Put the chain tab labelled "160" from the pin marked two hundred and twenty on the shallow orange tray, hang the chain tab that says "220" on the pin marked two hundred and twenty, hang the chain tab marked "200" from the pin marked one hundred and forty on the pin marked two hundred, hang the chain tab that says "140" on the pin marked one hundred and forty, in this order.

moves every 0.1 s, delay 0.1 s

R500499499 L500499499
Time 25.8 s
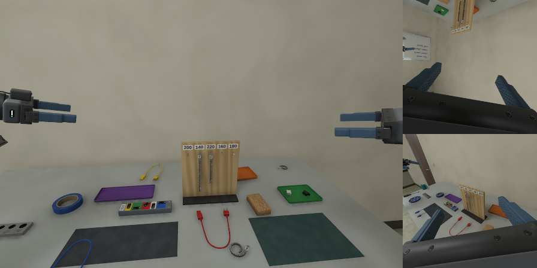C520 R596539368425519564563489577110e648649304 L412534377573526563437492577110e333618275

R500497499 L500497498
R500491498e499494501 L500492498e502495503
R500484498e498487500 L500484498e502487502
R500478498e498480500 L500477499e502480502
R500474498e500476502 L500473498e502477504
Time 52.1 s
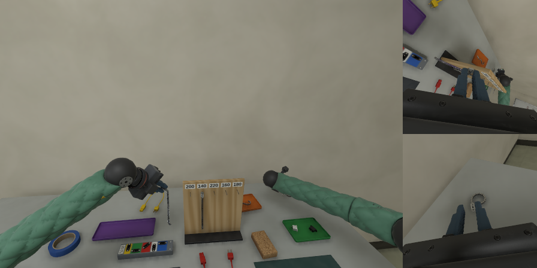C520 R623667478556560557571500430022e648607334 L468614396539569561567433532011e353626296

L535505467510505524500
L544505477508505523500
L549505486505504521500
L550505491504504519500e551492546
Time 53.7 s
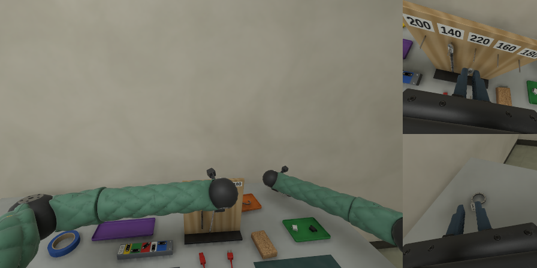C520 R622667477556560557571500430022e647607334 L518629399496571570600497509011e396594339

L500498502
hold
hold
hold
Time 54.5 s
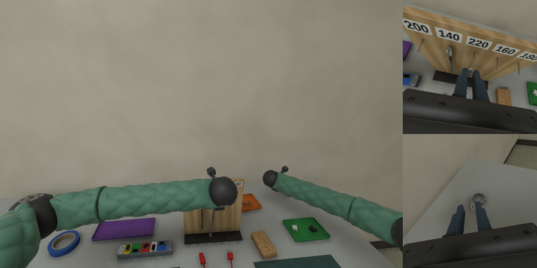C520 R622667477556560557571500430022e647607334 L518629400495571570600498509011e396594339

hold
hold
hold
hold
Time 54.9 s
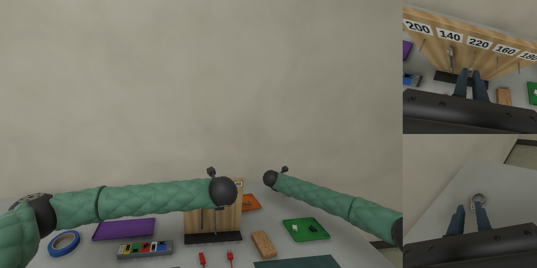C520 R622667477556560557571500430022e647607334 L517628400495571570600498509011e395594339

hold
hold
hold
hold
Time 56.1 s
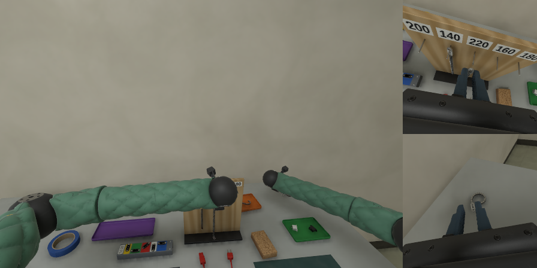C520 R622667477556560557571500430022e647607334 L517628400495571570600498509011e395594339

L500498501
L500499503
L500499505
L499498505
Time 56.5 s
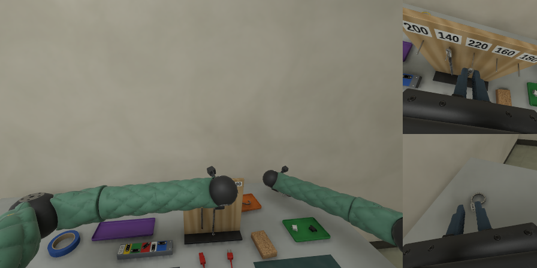C520 R622667477556560557571500430022e647607334 L517629401495571570600498509011e396593339

L499498505
L499498506
L499498508
L498498509
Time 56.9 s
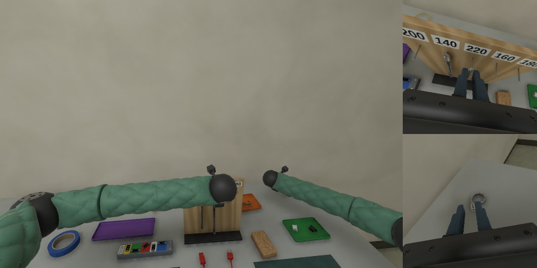C520 R622667477556560557571500430022e647607334 L517628404495571570600498509011e396593340

L498499507
L498499504
hold
L499498500
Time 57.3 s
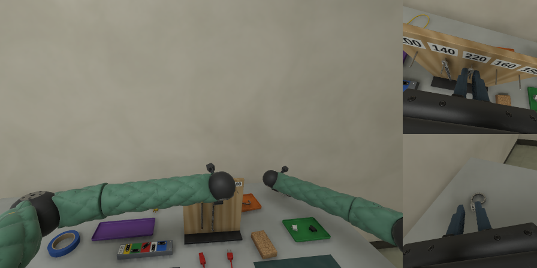C520 R622667477556560557571500430022e647607334 L517629407495571570600498509011e396593340

hold
hold
hold
hold
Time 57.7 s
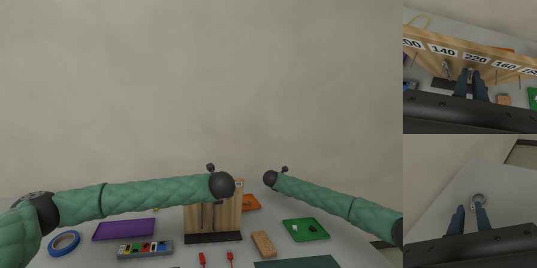C520 R622667477556560557571500430022e647607334 L517629408495571570600498509011e396592340

hold
hold
hold
L500498498500500500511
hold
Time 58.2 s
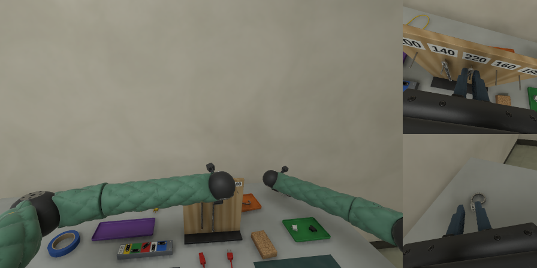C520 R622667477556560557571500430022e647607334 L517629408495571570600498509011e396592340

hold
hold
hold
hold
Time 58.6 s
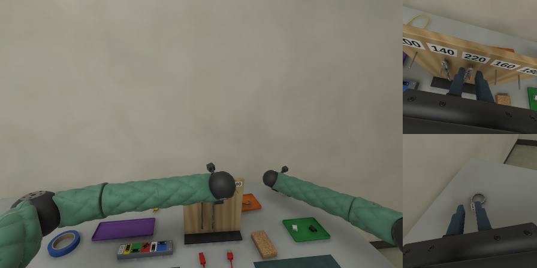C520 R622667477556560557571500430022e647607334 L517629407495571570600498509022e397592340

hold
hold
hold
hold
hold
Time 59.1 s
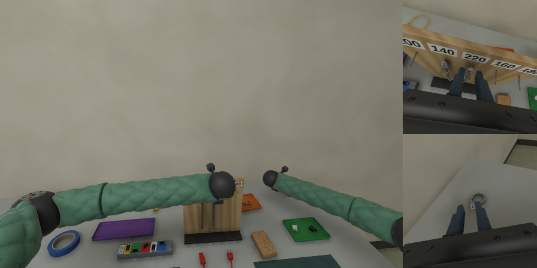C520 R622667477556560557571500430022e647607334 L517629407495571570600498509022e397592340

hold
L499498493500500499497e502507499
L499496487e501507499
L499495480e500505499
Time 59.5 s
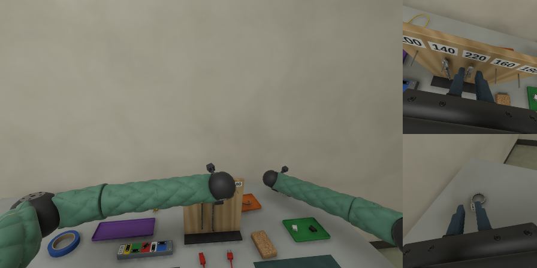C520 R622667477556560557571500430022e647607334 L517629406496571570600497509019e396593340

L498495477501501501500e499503499
R499497499 L492496480501503501500
L484499486501505501500
L476501493502508501500
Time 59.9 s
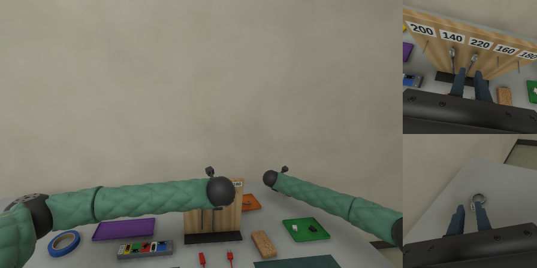C520 R622667477556560557571500430022e647607334 L515627398497570571600498506019e393593339

L473502499502509501500
L477503507502508501500
L484503512501505500500
L493503515501502500500
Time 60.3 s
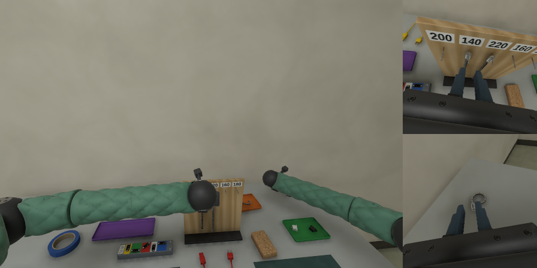C520 R622667477556560557571500430022e647607334 L506629400504568573600500494019e381592333

L497502515
L499501512
L498499509
L498498506
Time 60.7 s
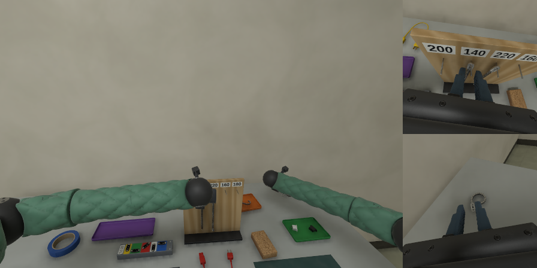C520 R622667477556560557571500430022e647607334 L505630406505568573600500494019e380592332

L498498504
hold
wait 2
L499498499500500500481
hold
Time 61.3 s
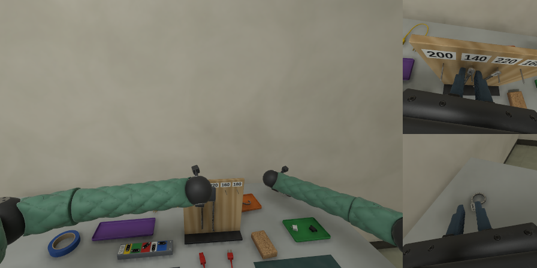C520 R622667477556560557571500430022e647607334 L504630408505568573600500494019e380592332

L499498498
hold
hold
hold
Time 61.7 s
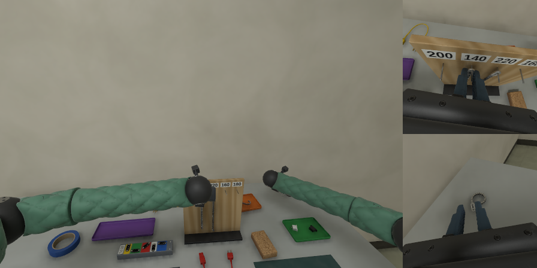C520 R622667477556560557571500430022e647607334 L504630408505568573600500494011e380592332

hold
hold
hold
hold
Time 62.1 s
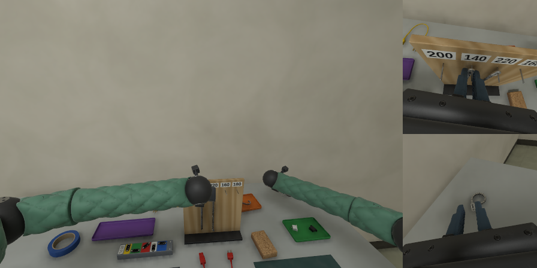C520 R622667477556560557571500430022e647607334 L504630408505568573600500494011e380592332

hold
hold
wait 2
L500498494
L500497489
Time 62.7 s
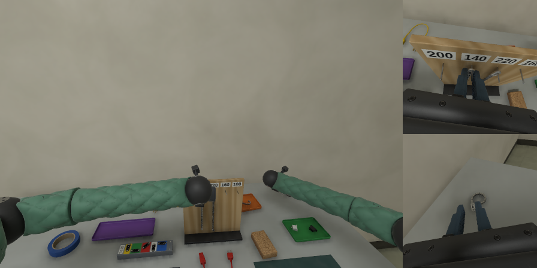C520 R622667477556560557571500430022e647607334 L504630407505568573600500494011e380592332

L500497485
L500498484
L499499481
L497499480500499500500e500508498
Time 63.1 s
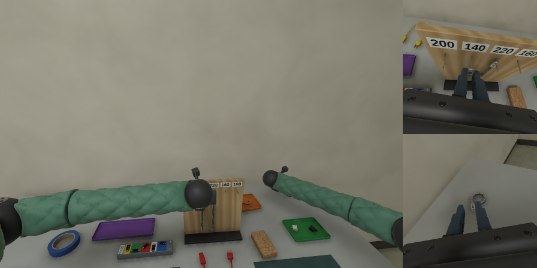C520 R622667477556560557571500430022e647607334 L505630402505568573600500494011e379592332

L488498482500496500500
L479498486500493500500
L474499493500491500500
L474499499500491501500
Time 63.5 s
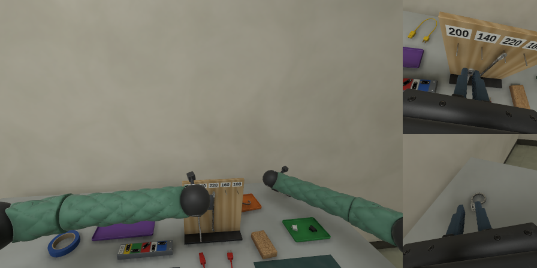C520 R622667477556560557571500430022e647607334 L499630395500568573600500500011e376593330

L482499505500494501500
L490498509500497500500
L496499508
L498498505
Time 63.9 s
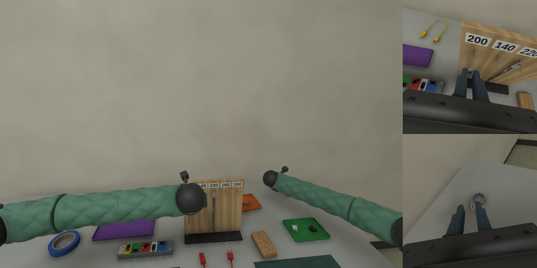C520 R622667477556560557571500430022e647607334 L493630398494568573600500508011e374593328

hold
hold
hold
hold
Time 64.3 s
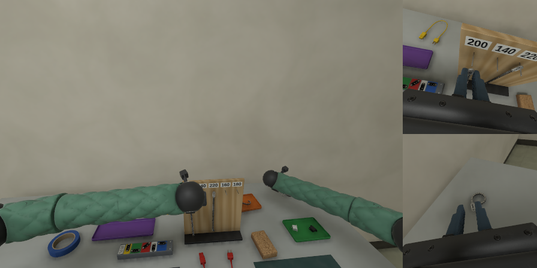C520 R622667477556560557571500430022e647607334 L493630399494568573600500508011e373593328

hold
hold
hold
hold
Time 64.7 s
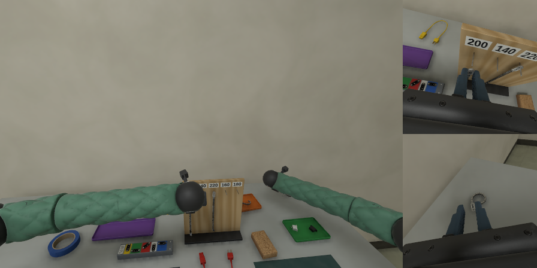C520 R622667477556560557571500430022e647607334 L493630399494568573600500508011e373593328

hold
hold
hold
hold
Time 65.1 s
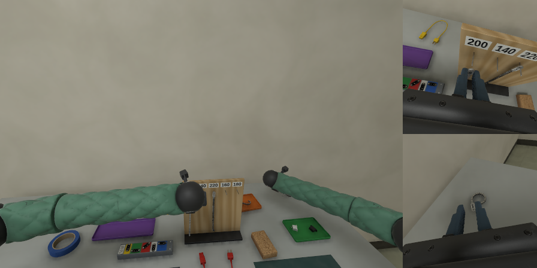C520 R622667477556560557571500430022e647607334 L493630399494568573600500508011e373593328

hold
hold
hold
hold
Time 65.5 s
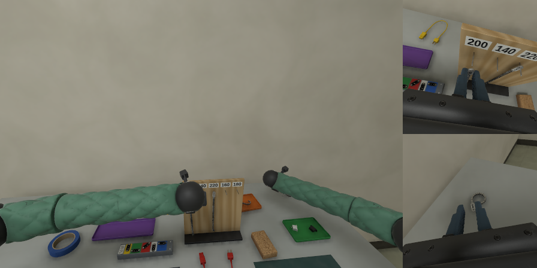C520 R622667477556560557571500430022e647607334 L493630399494568573600500508011e373593328

L499499501
L499499504
L499499506
L499499507
